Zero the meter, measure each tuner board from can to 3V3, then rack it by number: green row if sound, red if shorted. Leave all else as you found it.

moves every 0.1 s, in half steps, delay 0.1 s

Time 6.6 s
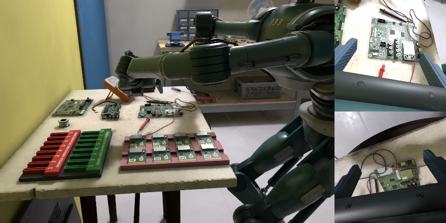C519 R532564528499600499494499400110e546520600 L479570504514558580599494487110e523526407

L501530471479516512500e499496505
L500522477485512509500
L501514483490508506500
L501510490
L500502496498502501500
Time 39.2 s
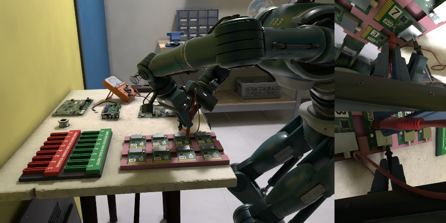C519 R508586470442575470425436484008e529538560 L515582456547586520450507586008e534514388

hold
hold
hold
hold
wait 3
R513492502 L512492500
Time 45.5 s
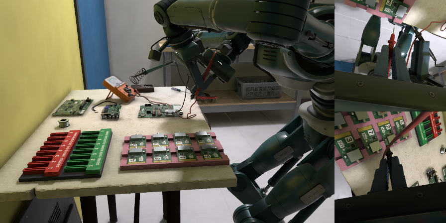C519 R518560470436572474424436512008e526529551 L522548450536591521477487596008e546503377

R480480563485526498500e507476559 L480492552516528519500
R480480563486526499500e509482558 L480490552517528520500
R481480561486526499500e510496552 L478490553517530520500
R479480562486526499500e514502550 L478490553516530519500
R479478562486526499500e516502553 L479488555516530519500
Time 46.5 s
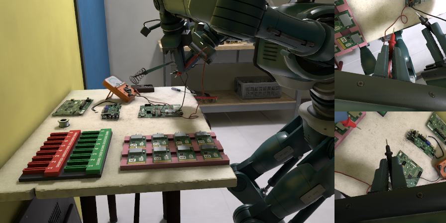C519 R508549503428568487440449562008e533526581 L511543479518593533539462584008e534501392

R482480562486526499500 L479488555517530520500
R482480562486526499500 L482488555517530520500
R480480563486526499500 L481488554517528520500
R480480563484526500500 L481488554516528519500e485500530
R481480561484528500500 L481488554516530519500
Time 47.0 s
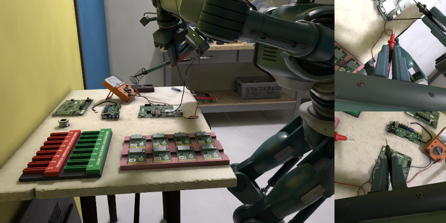C519 R503543520426567495457459580008e541527593 L506540493512590542566461564008e528502401

R482480562486526499500 L480488556517530520500
R482480562485526498500 L481490554517528520500
R482480562485526498500 L482488555516528519500
R482480562486526499500 L482488555516530519500
R482480562486526499500 L482488555516530519500
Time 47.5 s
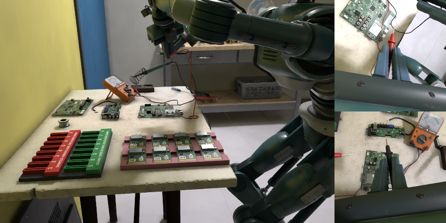C519 R498538536426568503478472593008e550527603 L501536508510585552587467537008e524504410

R482480562486526499500 L481488554517530520500
R481480561486526499500 L484486554517530520500
R481480561486526499500 L484488554516530519500
R482482562484526500500 L484488554516528519500
R483488561484526500500e528496520 L483492552518528517500
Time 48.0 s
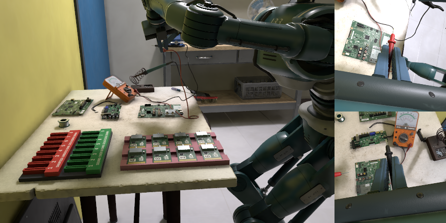C519 R493533553428569511501486599008e557526610 L496533522511579561598480507008e521508421

R481498558486524499500e527496518 L482498551517530520500
R480518549487522498500 L480514549517530520500
R482540539487520498500 L483530545516526519500
R483558526491514501500 L484562528512520512500
R486570515496510500500 L488588512507512508500
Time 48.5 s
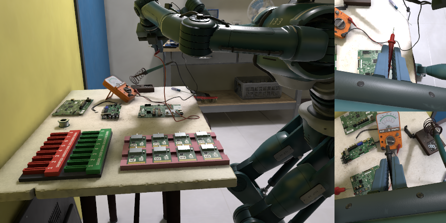C519 R488537566432571516521499598008e564527614 L491537535515572568598498480008e519514433

R489578502497506499500 L491606496503506505500
R491582493 L493608485
R491584489 L491604473500500500500
R493584488 L487598459
R493584488 L478578436
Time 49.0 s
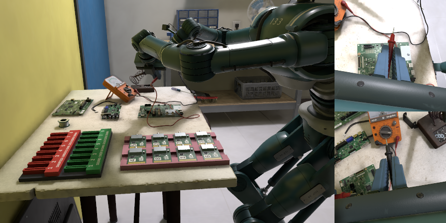C519 R486559566432572517524500597008e567535615 L488564531516570569597501476008e519530431

R494578490 L474554422
R496550493 L480526444
hold
hold
L500500500
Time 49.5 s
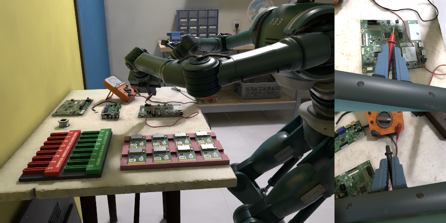C519 R484572564432572517524499597008e567541613 L484574519516570569597501476008e521537422

hold
hold
hold
R494530494e496504498 L487514459
R489560490498500501500 L473530420
R487568487 L472546412
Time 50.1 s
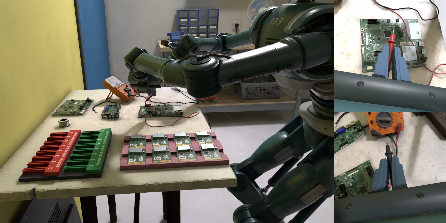C519 R484574564432572517524500597008e567541613 L483575517516571569597501476008e522537420

R489560486 L483554429
R490552487 L492556451
R493542488 L496550470
R496524493 L499530487
L500510496
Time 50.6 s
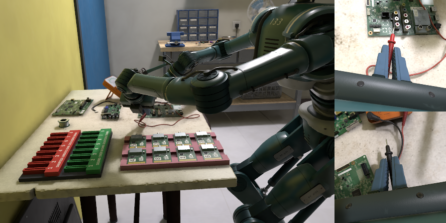C519 R481589561432571517524500597008e565548610 L479588500516570569597501476008e526544411

hold
hold
hold
R500512500 L501512502
R500524500499502498500 L501524502502502499500
R500526500 L502526499
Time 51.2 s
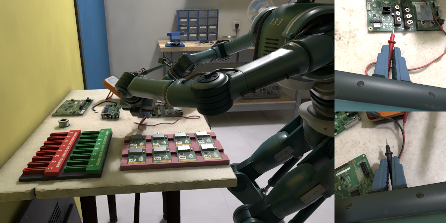C519 R481590561432571517524500597008e565549609 L479589499516571569597501476008e526545411

R500518500500500500510 L500518500500500500510
R502510499500500500509 L500510500500500500509
L500504500
hold
R502504503 L500496500
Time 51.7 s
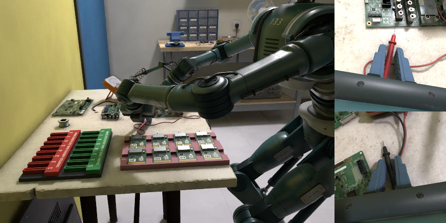C519 R481594560432571517524501597016e565550608 L479594499517570569597501475017e526547412

R502490503 L500484500
R502472503502502499540 L500468500500500500540
R498454501500500500540 L500454500500500500540e494472490
R498448501500500500535 L500450500500500500536
R500454500 L498454501
